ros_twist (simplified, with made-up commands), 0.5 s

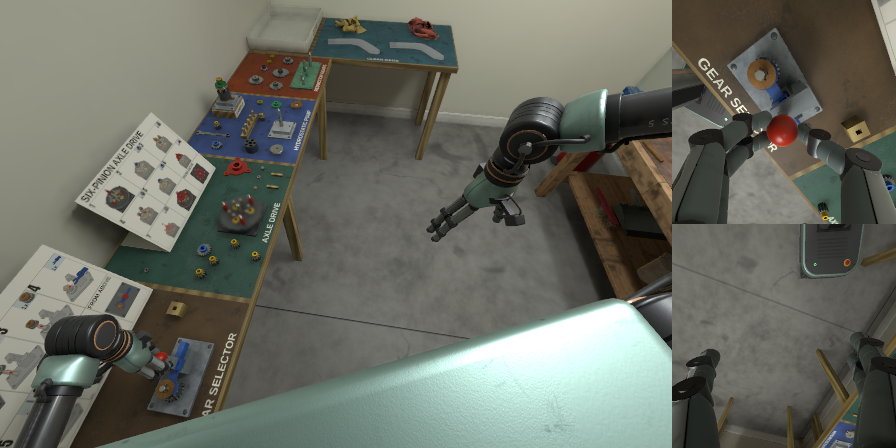R 367 -365 397, 0 0 -100, 0 100 0, 126, tips 0 -75 146, 12 74 147, -12 74 147. L 325 366 156, 0 0 -100, 86 51 0, 23, tips 0 20 145, 12 -20 146, -12 -20 146. Base. Camera 121 -19 884, 54 -14 -83, -25 -97 0

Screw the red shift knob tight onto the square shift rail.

right_twist: {linear: {x: 0.000, y: 0.000, z: 0.000}, angular: {x: 0.00, y: 0.00, z: 0.00}}
right_gripper: {position: 0.126}
right_thumb: {thumb_x: 0.000, thumb_y: 0.000, thumb_z: 0.000}
right_index: {index_x: 0.000, index_y: 0.000, index_z: 0.000}
right_middle: {middle_x: 0.000, middle_y: 0.000, middle_z: 0.000}
left_twist: {linear: {x: 0.000, y: -0.002, z: 0.000}, angular: {x: 0.00, y: 0.01, z: -0.86}}
left_gripper: {position: 0.025}
left_thumb: {thumb_x: 0.000, thumb_y: 0.025, thumb_z: 0.008}
left_index: {index_x: 0.000, index_y: -0.018, index_z: 0.005}
left_middle: {middle_x: 0.000, middle_y: -0.020, middle_z: 0.006}
cmd_vel: {linear: {x: 0.000, y: 0.000}, angular: {z: 0.000}}
